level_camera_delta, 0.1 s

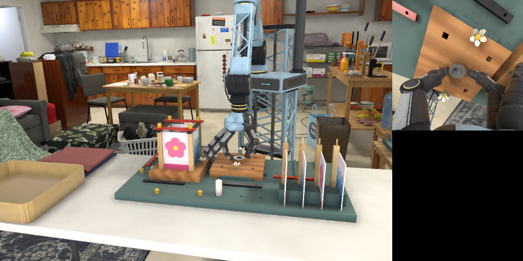R 157 454 1233, 0 100 0, -98 0 -17, 47, tips 0 -37 176, 30 125 157, 0 33 178, -30 125 157. Base. Camera 542, -1 27 96, 100 3 0

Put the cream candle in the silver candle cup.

R501486494500500500492t500505500i500500500m500496500r500500500
